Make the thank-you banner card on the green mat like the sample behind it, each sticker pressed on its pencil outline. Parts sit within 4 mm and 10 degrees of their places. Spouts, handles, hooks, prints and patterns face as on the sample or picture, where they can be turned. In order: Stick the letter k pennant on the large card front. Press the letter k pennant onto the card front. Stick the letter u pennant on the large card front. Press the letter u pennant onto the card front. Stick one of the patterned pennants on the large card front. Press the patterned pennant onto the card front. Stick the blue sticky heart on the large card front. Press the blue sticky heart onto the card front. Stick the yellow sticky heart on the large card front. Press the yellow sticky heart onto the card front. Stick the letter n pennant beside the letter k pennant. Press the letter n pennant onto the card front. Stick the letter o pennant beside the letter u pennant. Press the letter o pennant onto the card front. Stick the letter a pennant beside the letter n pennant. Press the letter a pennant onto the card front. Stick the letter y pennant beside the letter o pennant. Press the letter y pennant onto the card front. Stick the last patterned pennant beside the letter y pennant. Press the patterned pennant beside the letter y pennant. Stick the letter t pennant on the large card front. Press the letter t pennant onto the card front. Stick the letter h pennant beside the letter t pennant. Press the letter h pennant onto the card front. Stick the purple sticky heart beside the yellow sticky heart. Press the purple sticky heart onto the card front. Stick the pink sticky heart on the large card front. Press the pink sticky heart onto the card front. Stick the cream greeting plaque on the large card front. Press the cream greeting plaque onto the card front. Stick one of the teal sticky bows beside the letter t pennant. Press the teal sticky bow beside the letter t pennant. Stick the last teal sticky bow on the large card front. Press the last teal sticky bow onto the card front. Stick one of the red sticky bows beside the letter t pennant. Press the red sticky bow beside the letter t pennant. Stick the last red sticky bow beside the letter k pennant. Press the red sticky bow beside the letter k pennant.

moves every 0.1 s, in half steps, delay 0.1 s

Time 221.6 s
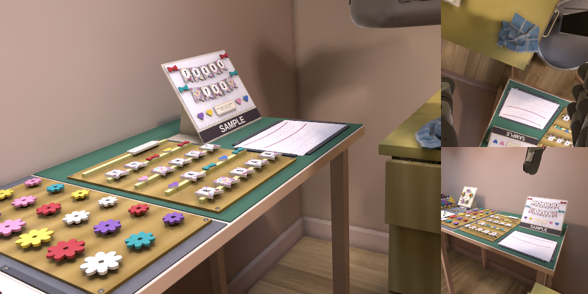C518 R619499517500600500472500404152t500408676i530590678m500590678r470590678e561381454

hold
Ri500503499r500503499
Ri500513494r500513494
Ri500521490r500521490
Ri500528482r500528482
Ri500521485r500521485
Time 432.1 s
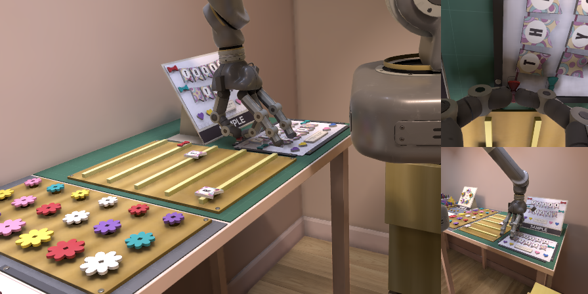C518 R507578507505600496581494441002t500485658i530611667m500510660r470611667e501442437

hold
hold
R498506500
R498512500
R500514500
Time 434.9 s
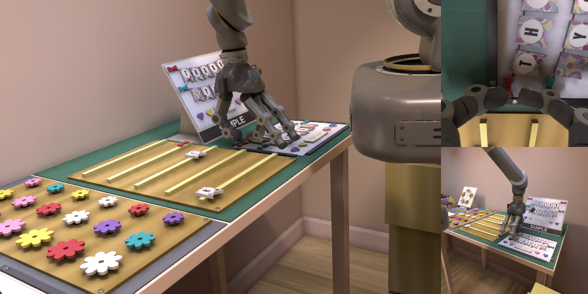C518 R508578506504600497581495441011t500481658i530615665m500515660r470617664e502441436

R507512493r500508493
R504512498r500505496
R500512500i500502499r500504496
R500512500
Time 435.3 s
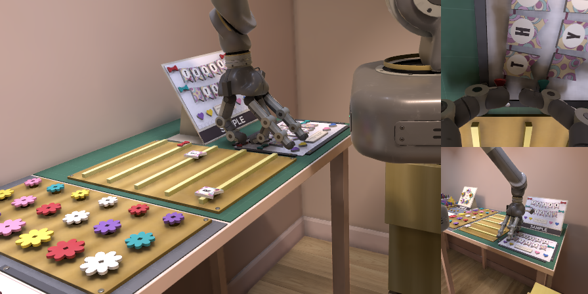C518 R510580504505600496581494441010t500482658i530624658m500515660r470623658e502442437

hold
Rr500501499
Ri500502498
Rt500498503i500502498
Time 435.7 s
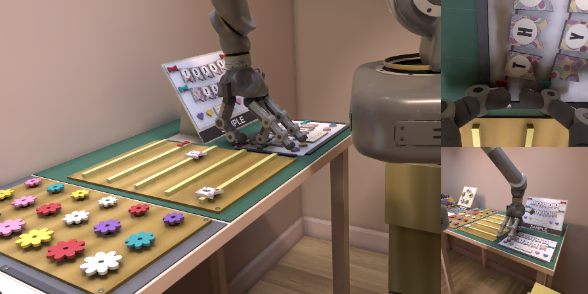C518 R510581505504600497581495441009t500483656i530623659m500515660r470625657e502442437

hold
R502498498t500498504e504496502
R502484498t500495504i500503497m500502500
R498462496
R487444489t500498500
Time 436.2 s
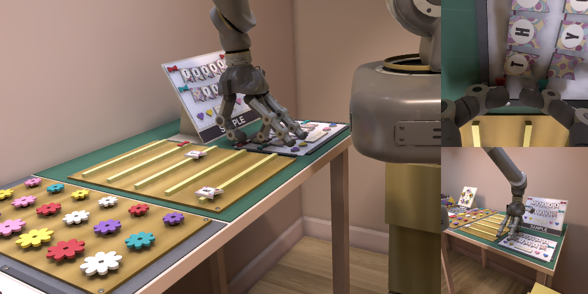C518 R510579505504600497581494441011t500481659i530622659m500516660r470625657e503441437

R465446471t500500499
R440460457502500500500
R417480467502500502500t500501499
R405494490
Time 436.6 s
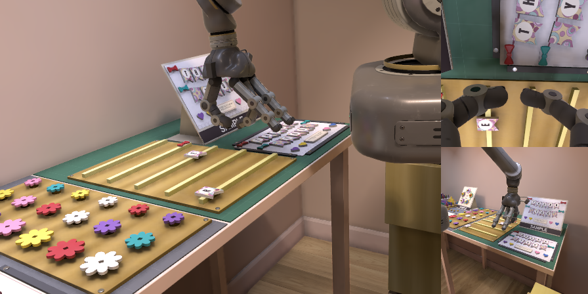C518 R500568498504600498581495441014t500480659i530623659m500517660r470625657e505435426

R403502520500500502500
R409504540502500504500
R424510545503500506500
R437518542503500506500
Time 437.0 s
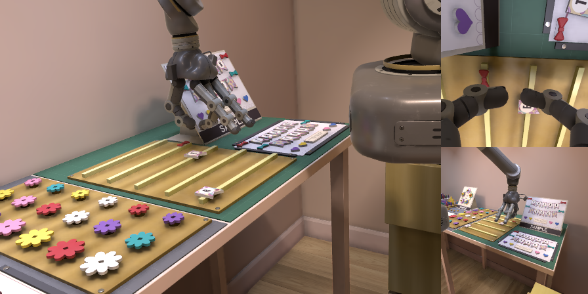C518 R479568503502600499581497441014t500480658i530623659m500517660r470625657e498442424

R460524528
R483522514502500504500
R496512504
hold
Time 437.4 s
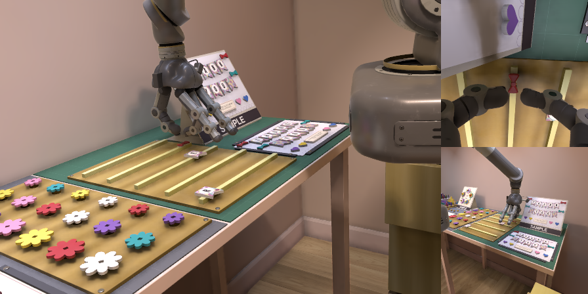C518 R472573508500600500581500441014t500480658i530622659m500517660r470625657e494449428

hold
hold
R500508500
R500518500
